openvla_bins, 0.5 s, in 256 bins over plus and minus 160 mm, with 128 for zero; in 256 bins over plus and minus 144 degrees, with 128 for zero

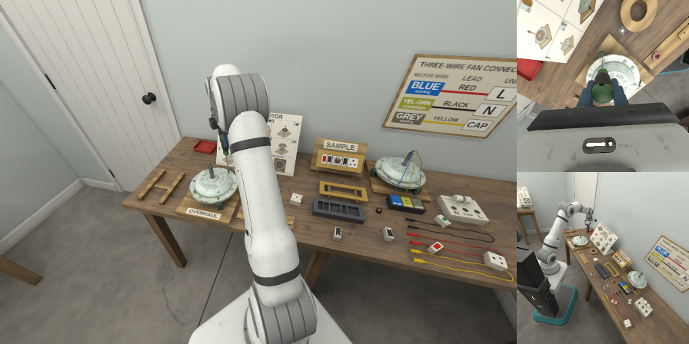R -142 -127 846, -1 73 68, 51 59 -62, 31. Base. Head -35 43. Camera 706, 0 -74 -68

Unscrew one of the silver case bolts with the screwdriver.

128 133 133 128 145 144 50 128 128 128 128 128
